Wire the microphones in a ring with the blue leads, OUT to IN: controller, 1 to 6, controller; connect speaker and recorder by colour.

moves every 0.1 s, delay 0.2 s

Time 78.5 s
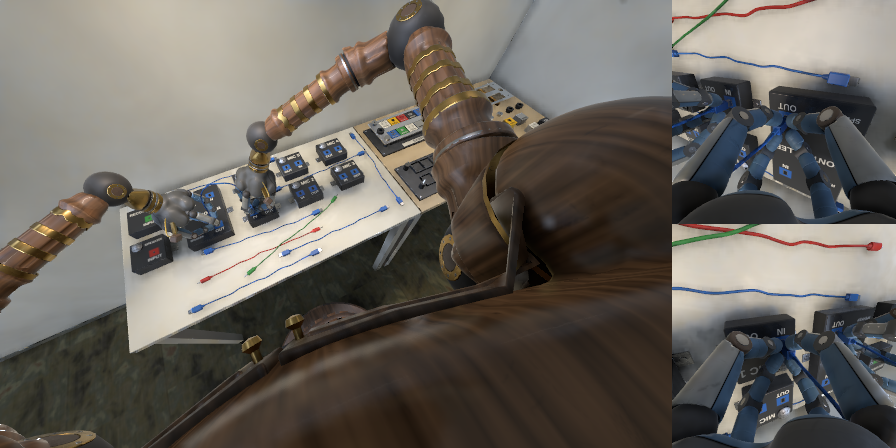C561 R424672361465591479410473534016t500483676i519497678m497519677r486500675e538555385 L390672346536591520477529407018t500518676i520503678m497480677r484500676e335598233

R501502500t500518488i469503478m504469479r525500482 L502502500t500482488i470497479m503530479r525500482
R501503499t500515490i470505480m504471480 L502503499t500487491r522500485
R501504498t500513491 L502503499m503527482
R501505498e497504500 L502504499t500489493i472494481
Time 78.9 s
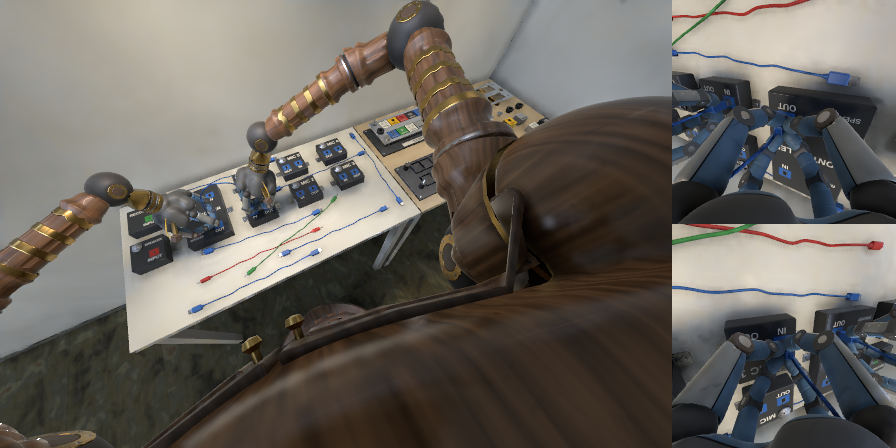C561 R424672362465591480410473534007t500489673i516494676m496515675r489499673e538555385 L390673346535591520477529407007t500511673i517505675m497484675r489500672e335598233

R500506498m505473481e496505500 L503505499m504525483
R500507498500500500500i472507481e496506500 L503506499i472493481
R500507498 L503507500
R500507497m505473482 L503507499r520501486e501501505
